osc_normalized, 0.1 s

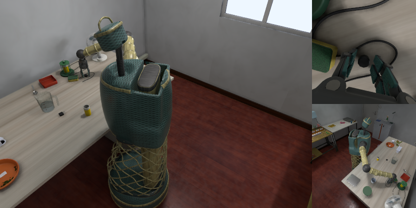R 687 -637 26, 1 0 -100, -87 -49 0, 49. Base. Camera -416 1166 1350, 16 -74 -65, -98 -20 0

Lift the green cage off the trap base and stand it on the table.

[0.000, 0.000, 0.092, -0.008, -0.002, 0.048, 0.13, 0.000, 0.000, 0.000]
